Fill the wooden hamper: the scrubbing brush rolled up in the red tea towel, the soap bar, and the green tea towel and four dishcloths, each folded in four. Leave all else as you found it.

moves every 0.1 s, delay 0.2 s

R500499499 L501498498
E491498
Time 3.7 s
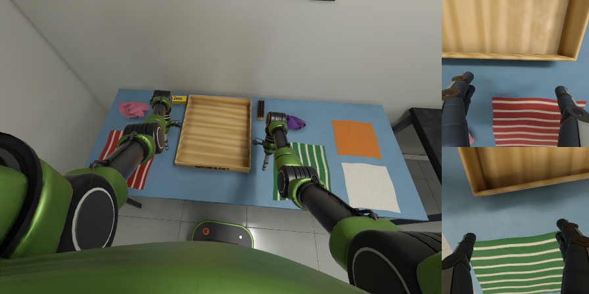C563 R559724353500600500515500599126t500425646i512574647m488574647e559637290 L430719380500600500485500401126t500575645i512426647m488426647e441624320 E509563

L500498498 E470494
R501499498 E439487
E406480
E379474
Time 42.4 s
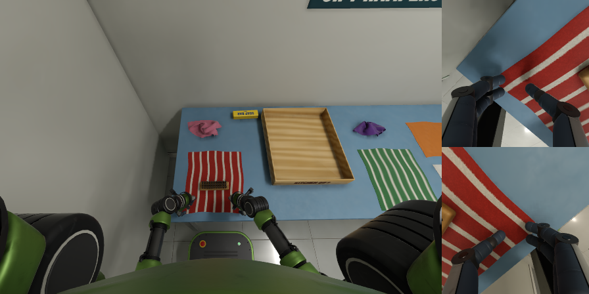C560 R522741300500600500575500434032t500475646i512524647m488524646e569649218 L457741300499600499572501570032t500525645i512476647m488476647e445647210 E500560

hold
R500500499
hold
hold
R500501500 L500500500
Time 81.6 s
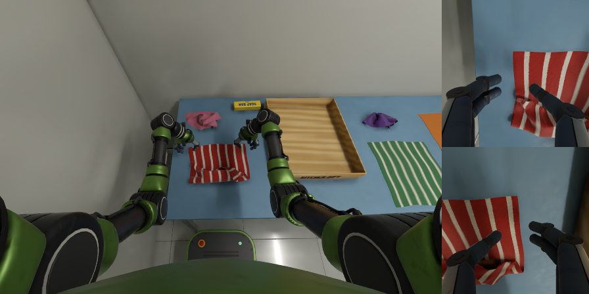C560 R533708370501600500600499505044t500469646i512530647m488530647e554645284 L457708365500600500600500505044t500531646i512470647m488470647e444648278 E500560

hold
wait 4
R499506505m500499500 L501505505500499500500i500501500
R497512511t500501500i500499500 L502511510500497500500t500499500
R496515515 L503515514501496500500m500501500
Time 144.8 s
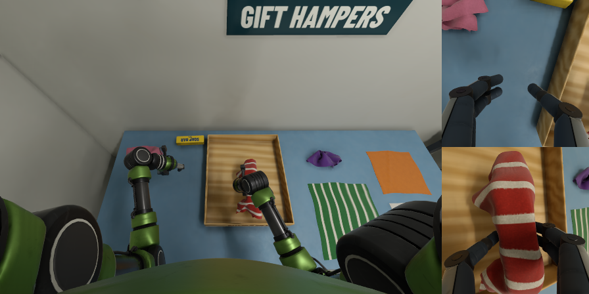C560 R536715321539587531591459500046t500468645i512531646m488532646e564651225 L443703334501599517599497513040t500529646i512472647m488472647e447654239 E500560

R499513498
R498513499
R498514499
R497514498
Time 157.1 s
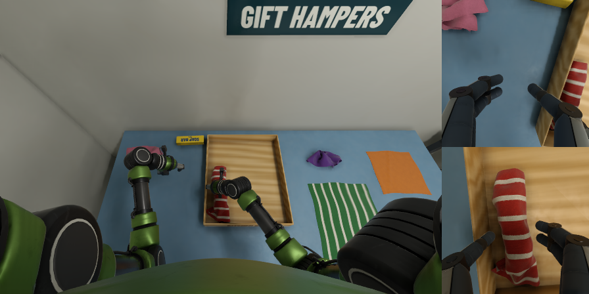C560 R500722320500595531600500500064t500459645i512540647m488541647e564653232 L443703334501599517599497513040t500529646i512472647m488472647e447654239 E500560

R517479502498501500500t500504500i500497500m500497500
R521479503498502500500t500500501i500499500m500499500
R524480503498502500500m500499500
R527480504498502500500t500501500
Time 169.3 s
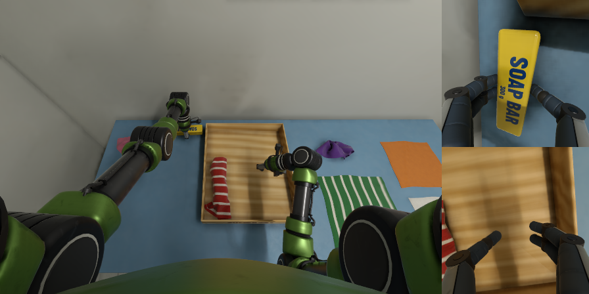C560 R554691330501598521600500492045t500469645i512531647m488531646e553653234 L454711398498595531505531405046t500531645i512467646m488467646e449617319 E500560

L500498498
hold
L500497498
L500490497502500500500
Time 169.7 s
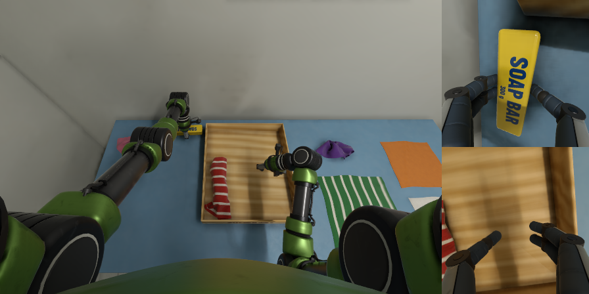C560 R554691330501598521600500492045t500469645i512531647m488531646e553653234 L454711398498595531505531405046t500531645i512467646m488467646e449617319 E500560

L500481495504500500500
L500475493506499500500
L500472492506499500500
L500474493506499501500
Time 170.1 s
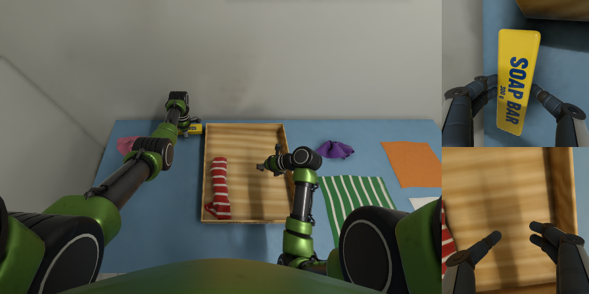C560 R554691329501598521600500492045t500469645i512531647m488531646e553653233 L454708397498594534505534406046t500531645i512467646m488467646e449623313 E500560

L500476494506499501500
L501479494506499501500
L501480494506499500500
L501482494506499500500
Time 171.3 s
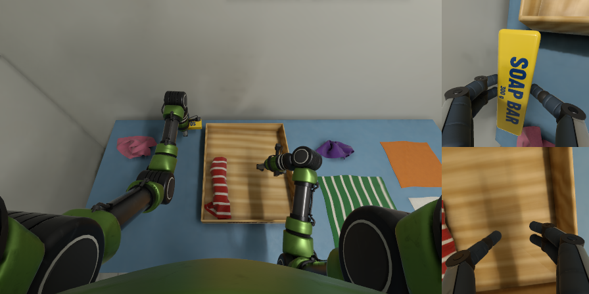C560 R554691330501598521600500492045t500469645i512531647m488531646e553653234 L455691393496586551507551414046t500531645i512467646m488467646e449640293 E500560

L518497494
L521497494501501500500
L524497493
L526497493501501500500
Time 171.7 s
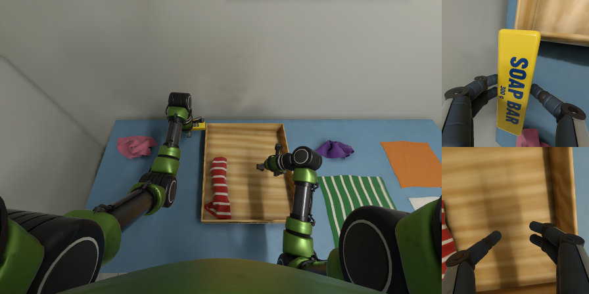C560 R554691330501598521600500492045t500469645i512531647m488531646e553653234 L461691391497585552506552415046t500531645i512467646m488467646e451641291 E500560

L529497493
L531498493501501500500
L534498493
L536498493501501500500
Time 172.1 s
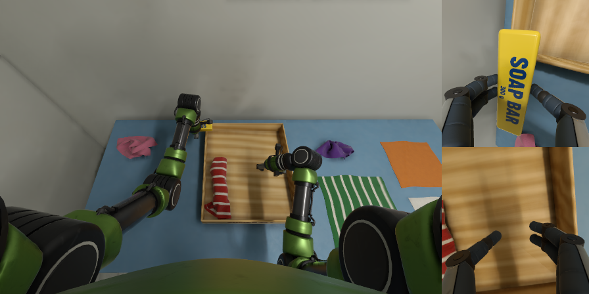C560 R554691330501598521600500492045t500469645i512531647m488531646e553653234 L470690389497585553505553415046t500531645i512467646m488467646e454642290 E500560

L537498493
L538498493501501500500
L540498493
L542498493501502499500
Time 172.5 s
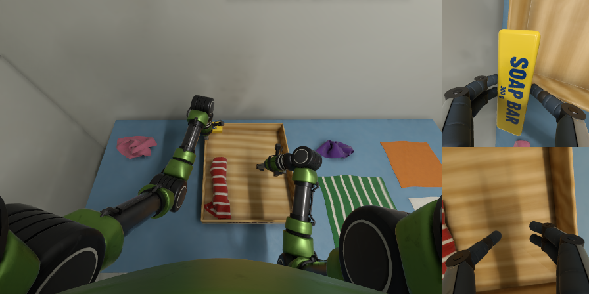C560 R554691330501598521600500492045t500469645i512531647m488531646e553653234 L484690387497584554504554416046t500531645i512467646m488467646e458642289 E500560

L540498493
L527498495
hold
L502498498500500500500
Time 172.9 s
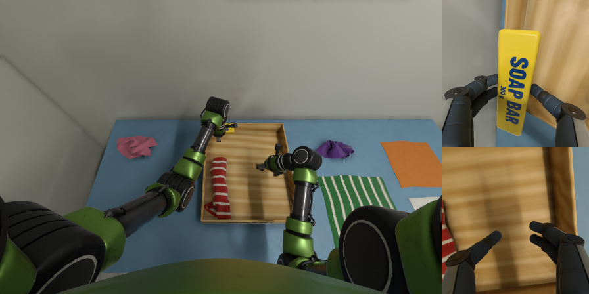C560 R554691330501598521600500492045t500469645i512531647m488531646e553653234 L498690385499584554503554416046t500531645i512467646m488467646e464640290 E500560

hold
L499498499
L500499499
L503502499499500500500
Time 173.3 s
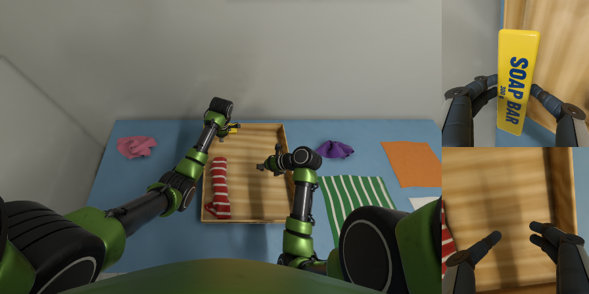C560 R554691330501598521600500492045t500469645i512531647m488531646e553653234 L500690384499584554503554416046t500531645i512467646m488467646e465640290 E500560

L507505498497501500500
L509507498496501500500
L509508497496501500500
L508508497496501500500
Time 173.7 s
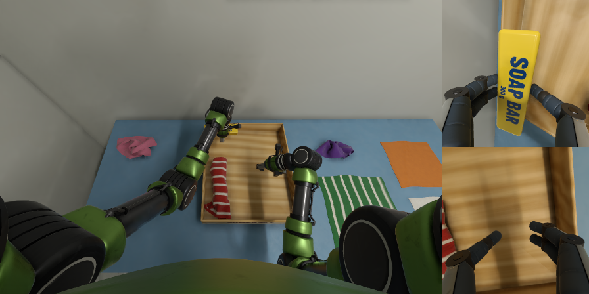C560 R554691330501598521600500492045t500469645i512531647m488531646e553653234 L502691384499585552502552415046t500531645i512467646m488467646e466639291 E500560

L507508498496501500500
L505508498496501499500
L503507499496501499500
L502508499496501499500
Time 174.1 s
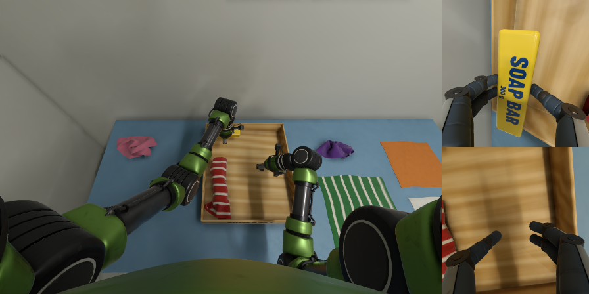C560 R554691330501598521600500492045t500469645i512531647m488531646e553653234 L505695384499588548501548412046t500531645i512467647m488467647e468637294 E500560

L501508499496501500500
L500508499496500500500
L500508499496500500500
L500509499496500500500
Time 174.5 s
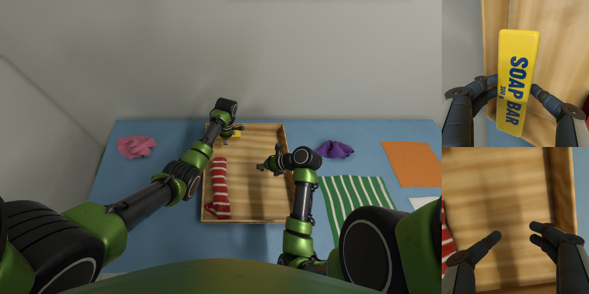C560 R554691330501598521600500492045t500469645i512531647m488531646e553653234 L506699384500590543501543410046t500531645i512467647m488467647e469634297 E500560

L500508499496500500500
L500508499496500500500
L500509499496500500500
L500508500496500500500
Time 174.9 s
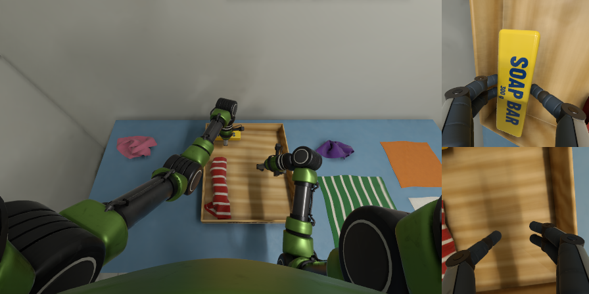C560 R554691330501598521600500492045t500469645i512531647m488531646e553653234 L506703384500592538501538408046t500531645i512467647m488467647e470631300 E500560

L499509499496500500500
L499508499496500500500
L499508499497500500500
L500504499498500500500
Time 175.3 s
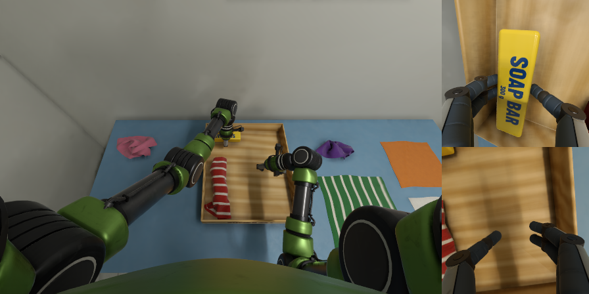C560 R554691330501598521600500492045t500469645i512531647m488531646e553653234 L506707384500594533501533406046t500531645i512467647m488467647e472627305 E500560

hold
hold
hold
hold
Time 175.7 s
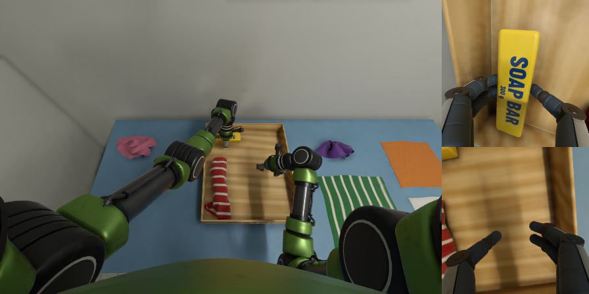C560 R554691330501598521600500492045t500469645i512531647m488531646e553653234 L506709384500595531501531405046t500531645i512467647m488467647e473623308 E500560

L499499499
hold
L499499499
hold
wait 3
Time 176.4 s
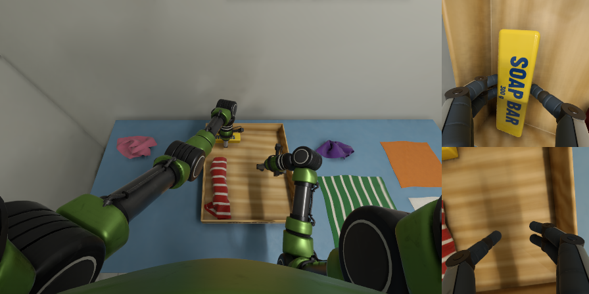C560 R554691330501598521600500492045t500469645i512531647m488531646e553653234 L506709384500595531501531405046t500531645i512467647m488467647e473623308 E500560

L499498499
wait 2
L499499499t500488497i500510498m500510498
Lt500501500i500501500m500501500
Lt500501500i500499500m500499500
Lt500502500i500497500m500497500
Lt500503500i500496500m500496500
L499499498t500506500i500495500m500495500
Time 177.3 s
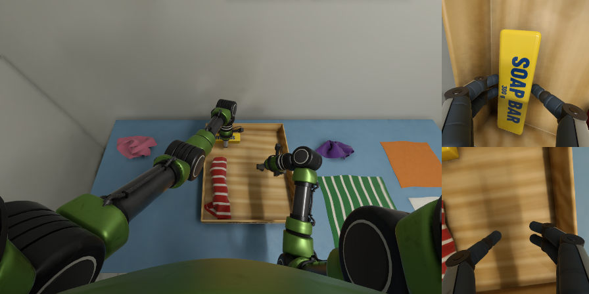C560 R554691330501598521600500492045t500469645i512531647m488531646e553653234 L506709384500595531501531405050t500533645i512466647m488466647e473623308 E500560

Li500497500
Lm500498500
hold
Lt500501501
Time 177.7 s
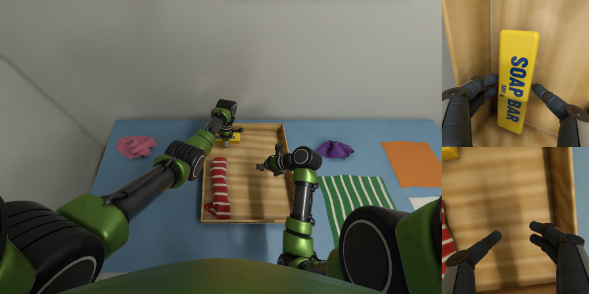C560 R554691330501598521600500492045t500469645i512531647m488531646e553653234 L506709384500595531501531405060t500539645i512462647m488461647e473623308 E500560

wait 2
L499492498502500500500
L499485497505500500500
L499480496506500500500
L498479495507500500500
L498480494507500500500
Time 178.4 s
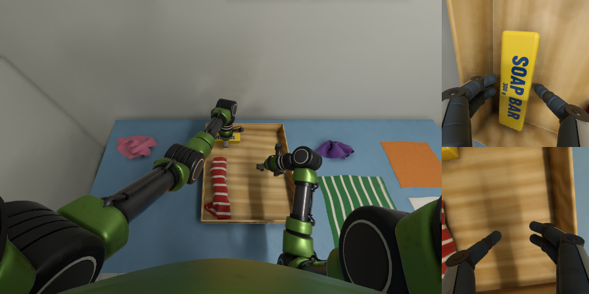C560 R554691330501598521600500492045t500469645i512531647m488531646e553653234 L506707384500594533501533406061t500540646i512462647m488461647e472626305 E500560

L499481494507499500500
L499483494507499500500
L499485494507499500500
L498488493507500500500
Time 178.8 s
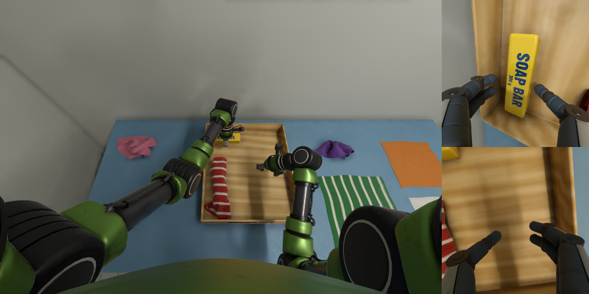C560 R554691330501598521600500492045t500469645i512531647m488531646e553653234 L506700383500591541501541409061t500540646i512462647m488461647e469634297 E500560

L498490493506499500500t500499500i500501500m500501500
L497492493503494498500
L497493493500488495500
L495494492498484493500t500496499i500503499m500503499
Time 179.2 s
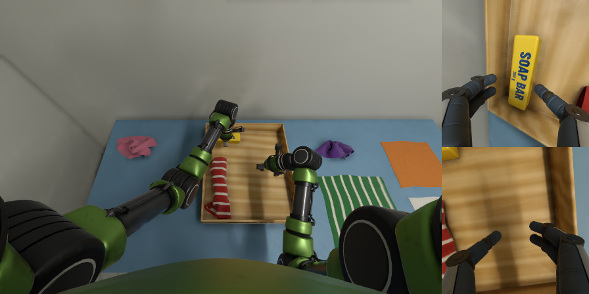C560 R554691330501598521600500492045t500469645i512531647m488531646e553653234 L505695381499588548502548412061t500540646i512462647m488461647e467638291 E500560

L493494492497483493500t500498500i500501500m500502500
L491495492497483493500t500495500i500504500m500504500
L490495491497483493500t500499500i500501500m500500501
L488496490498483493500m500501500
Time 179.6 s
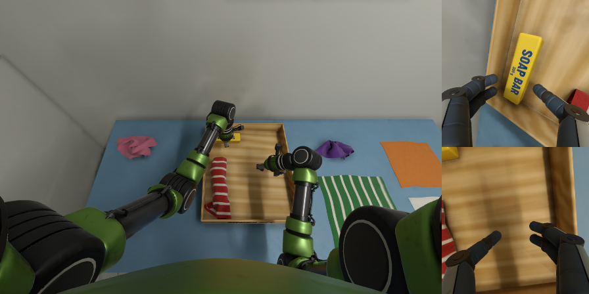C560 R554691330501598521600500492045t500469645i512531647m488531646e553653234 L504693378497588547520547414056t500537645i512464646m488463646e465640289 E500560

L486495490498483492500
L484496489497482492500
L483495489497483493500t500499500
L480496489497483493500i500501500m500501500
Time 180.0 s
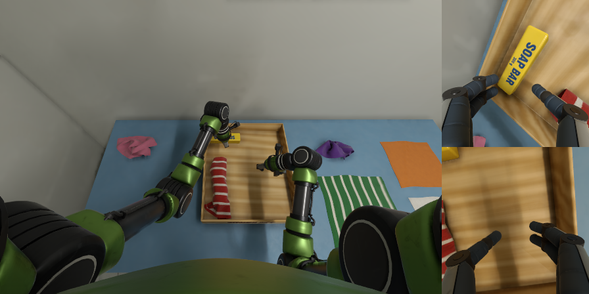C560 R554691330501598521600500492045t500469645i512531647m488531646e553653234 L500691375495590543542541419054t500536645i512465646m488465647e462643285 E500560

L479496488498483493500t500499500i500500501
L477497487498482493500t500496500i500503500m500503500
L477496487497483493500t500499500i500502500m500502500
L475496487497483493500t500495499i500504499m500504499
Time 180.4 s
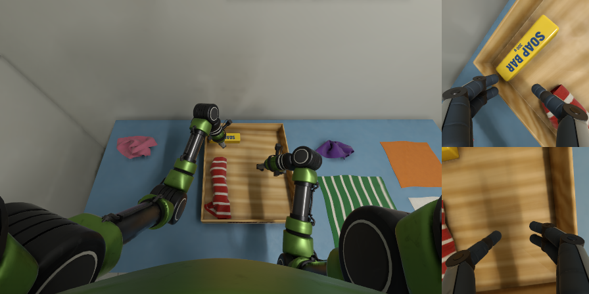C560 R554691330501598521600500492045t500469645i512531647m488531646e553653234 L493690371495592539563533429053t500535645i512465647m488465647e457646281 E500560

L474497486497483493500t500499500i500501500m500501500
L472498485498483493500t500501500i500501500
L471498485498483493500t500500501
L470498484497483493500t500500501i500501500m500501500
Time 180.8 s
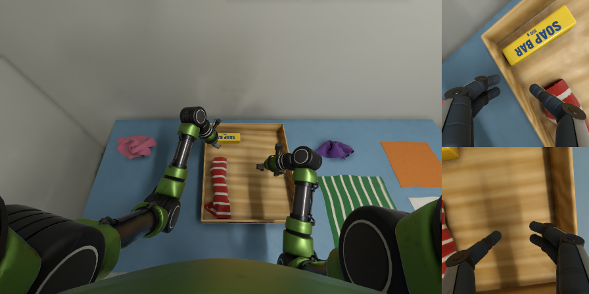C560 R554691330501598521600500492045t500469645i512531647m488531646e553653234 L484689366495594534579525444046t500531645i512468646m488468646e452649275 E500560

L469498484497483493500t500499500i500500501m500501500
L468498483497483493500t500496499i500503500m500503500
L467498483498483493500t500499500i500501500m500501500
L465498482498482493500t500496499i500503499m500503499
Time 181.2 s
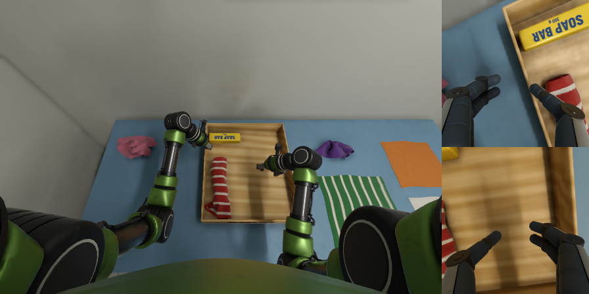C560 R554691330501598521600500492045t500469645i512531647m488531646e553653234 L474688361497595530591515462047t500532646i512468647m488468647e448651267 E500560

L464499482497482493500t500499500i500501500m500501500
L464499481497483493500t500501500i500501500m500501500
L465499482497484494500t500501500
L476500487498489496500
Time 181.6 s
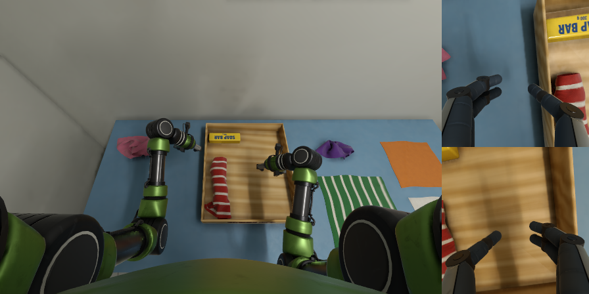C560 R554691330501598521600500492045t500469645i512531647m488531646e553653234 L461688355499596527598505483041t500529645i512471646m488471646e445653259 E500560

hold
hold
hold
hold
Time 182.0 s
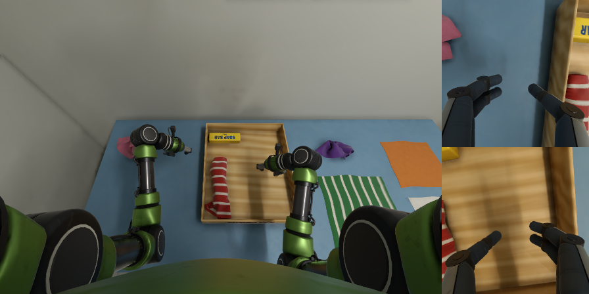C560 R554691330501598521600500492045t500469645i512531647m488531646e553653234 L452688350502597524600499498042t500530645i512471646m488471646e444654254 E500560

L500499499
B500498500
B498494500
B496488500
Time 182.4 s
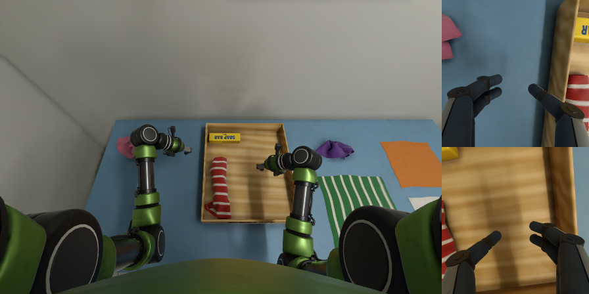C560 R554691330501598521600500492045t500469645i512531647m488531646e553653234 L452688350502597524600499498042t500530645i512471646m488471646e444654253 E500560

B494482500
B492475500
B490469500
B489463500
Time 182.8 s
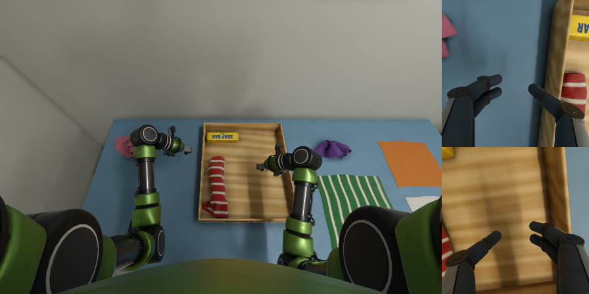C560 R555691330502598521600500492045t500469645i512531647m488531646e554653234 L453688350502597524600499498042t500530645i512471646m488471646e445654253 E500560

B487459500
B485454501
B484449501
B483445500
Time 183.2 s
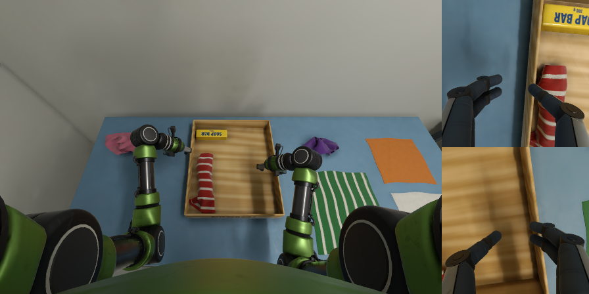C560 R555691330501598521600500492045t500469645i512531647m488531646e554653234 L452688350502597524600499498042t500530645i512471646m488471646e444654253 E500560

B481441500
B480438500
B480436500
B479434500
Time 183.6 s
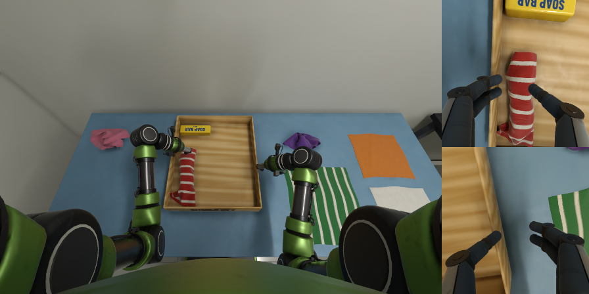C560 R555691330502598521600500492045t500469645i512531647m488531646e554653234 L452688350502597524600499498042t500530645i512471646m488471646e445654253 E500560

B479432501
B479432501
B478432500
B478432500
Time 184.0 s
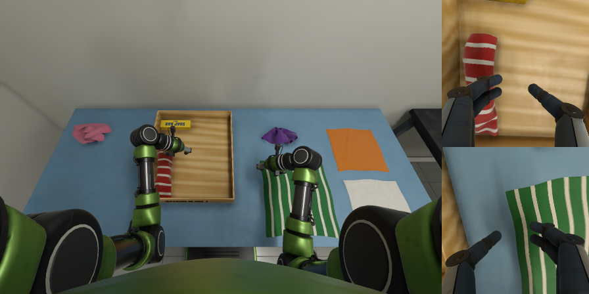C560 R554691330501598521600500492045t500469645i512531647m488531646e553653234 L452688350502597524600499498042t500530645i512471646m488471646e444654253 E500560

B479433500
B479435500
B480437500
B481439501
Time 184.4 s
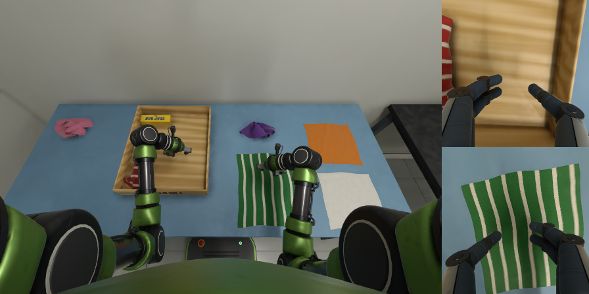C560 R554691330501598521600500492045t500469645i512531647m488531646e553653234 L452688350501597524600499498042t500530645i512471646m488471646e444654254 E500560

B482443501
B483447500
B484451500
B486455500
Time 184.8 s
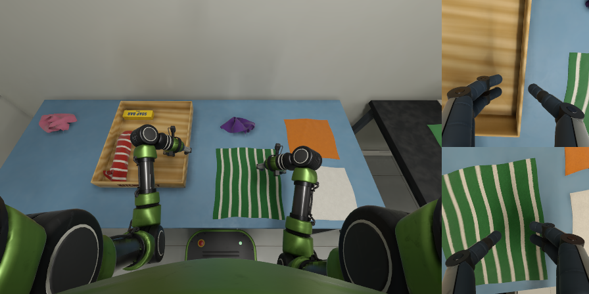C560 R554691330501598521600501492045t500469645i512531647m488531646e553653234 L452688350501597524600499498042t500530645i512471646m488471646e443654254 E500560

B488461500
B489466500
B491472500
B493478500
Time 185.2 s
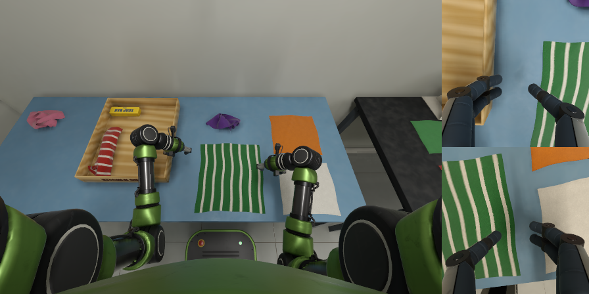C560 R554691330501598521600501492045t500469645i512531647m488531646e552653235 L452688350501597524600499498042t500530645i512471646m488471646e443654254 E500560

B495484500
B497490500
hold
hold
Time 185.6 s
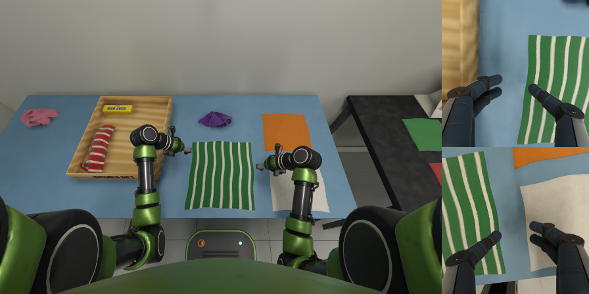C560 R554691330501598521600501492045t500469645i512531647m488531646e552653235 L451688350501597524600499498042t500530645i512471646m488471646e443654254 E500560

R498500501 L499501500
R495502510499499500500 L502503505498499500500
R492505521497499500500t500501500i500499500 L506506511497499500500
R489507529496499500500 L508509516496499501500
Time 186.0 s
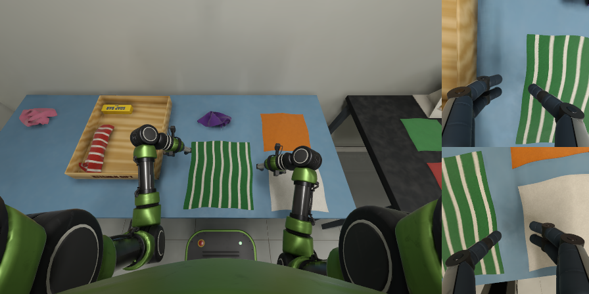C560 R554691330501598521600500492045t500469645i512531647m488531646e553653234 L452688350502597524600499498042t500530645i512471646m488471646e444654254 E500560

R488509531496499500500 L509511519496499501500
R487508531496498500500 L508511518495499500500
R487507531496498500500i500499500 L507510517495498500500
R487507531496498500500m500499500 L507509517496498500500
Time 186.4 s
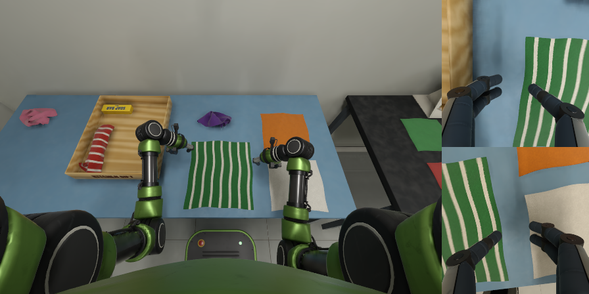C560 R550694339501599516600500493044t500469645i512530647m488531646e555654245 L454691355500598519600500499042t500530645i512471646m488471646e443653260 E500560

R488508530497499500500 L508510517496498501500
R488508530497499500500 L508510517496499501500
R488508531497498500500i500499500 L508510517495499500500
R487507531496498500500t500501500m500499500 L508510517495499500500
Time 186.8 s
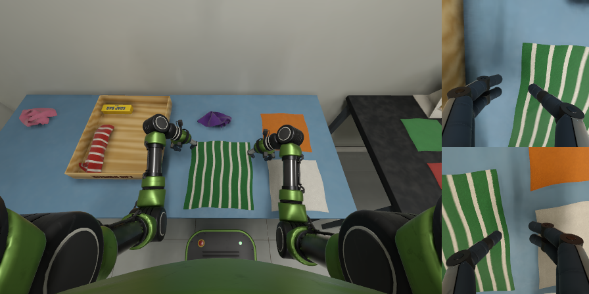C560 R546697351501599511600499495043t500469645i512530647m488530646e557653258 L457695362500599513600500502042t500530645i512471646m488471646e444651268 E500560

R487507531496498500500 L508510517496498500500
R487507531496498500500 L508510517496498500500
R488508531497498500500i500499500 L508510517496499500500
R488508530497499500500m500499500 L508510517496499500500t500497500i500503500m500503500
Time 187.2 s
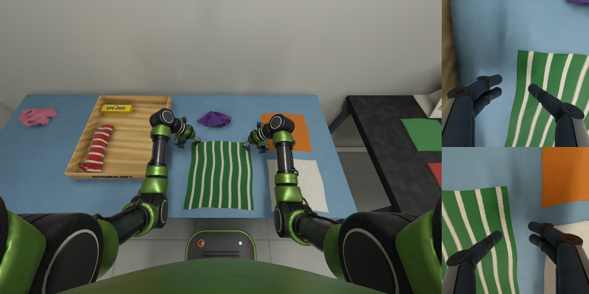C560 R541700362501600506600499497042t500470645i512529647m488529646e556650272 L460699368499600507600501503042t500530645i512471646m488471646e444648277 E500560

R488507529497499499500 L508509516496499501500t500501500i500500501m500499500
R492504519 L505506511t500496500i500503500m500503500
R496501509499499500500 Lt500501500i500499500m500500501
hold
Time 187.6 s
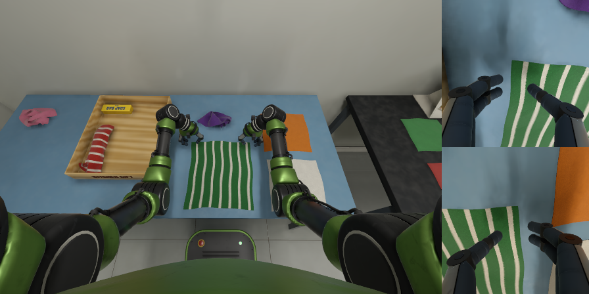C560 R537704373502600501600498499041t500470645i512528647m488529646e555644286 L463703374499600501600501505039t500528645i512472647m488472646e445644286 E500560

R500498498 Li500499500m500499500
hold
hold
hold
